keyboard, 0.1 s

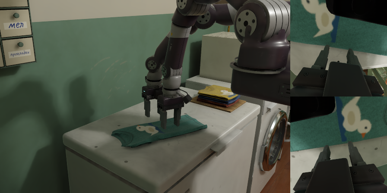R 39 476 1133, 0 100 0, -88 0 -47, 52. L 102 477 1017, 0 100 0, 89 0 46, 52. Base. Camera 538, 0 33 94, 100 0 0

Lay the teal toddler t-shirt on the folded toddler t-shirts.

R> f2 L> f2 w1
